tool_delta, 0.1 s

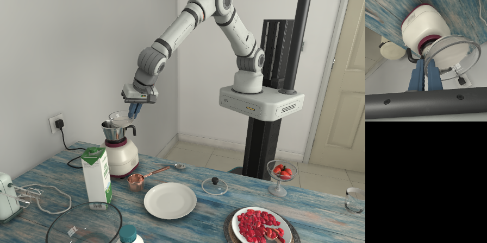R -180 316 806, -38 89 25, -81 -19 -55, 5. Camera 586, 0 39 92, 100 -1 0

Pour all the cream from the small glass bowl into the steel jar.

R483505510500499501495
